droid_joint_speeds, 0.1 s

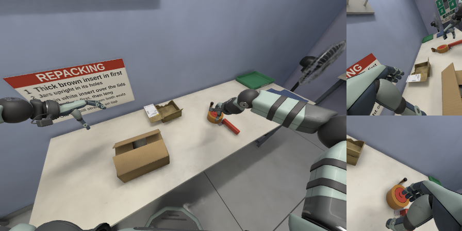R joints 114 41 62 93 53 15 -28, 615 -229 163, 7 9 -99, 98 -18 5, 60, tips 13 3 104, 18 76 106, 3 75 105, -10 76 102. L joints 146 90 64 109 62 -24 -71, 449 337 298, 11 -41 -91, -91 32 -25, 81, tips 13 11 103, 18 -90 104, 3 -90 105, -11 -90 103. Torso joints 713. Base. Head 2 46. Camera 134 4 648, 69 3 -72, 4 -100 0

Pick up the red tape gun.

[-0.06, -0.12, -0.05, -0.35, 0.24, 0.09, 0.49, 0.25, 0.000, 0.000, 0.000, 0.000, 0.000, 0.000, 0.000, 0.000, 0.000, 0.000, 0.000, 0.000, 0.00, 0.00, 0.00, 0.00, 0.00, 0.00, 0.00, 0.00, 0.000, 0.000, 0.000, 0.000, 0.000, 0.000, 0.000, 0.000, 0.000, 0.000, 0.000, 0.000, 0.000, 0.000, 0.000, 0.00, 0.00, 0.00]
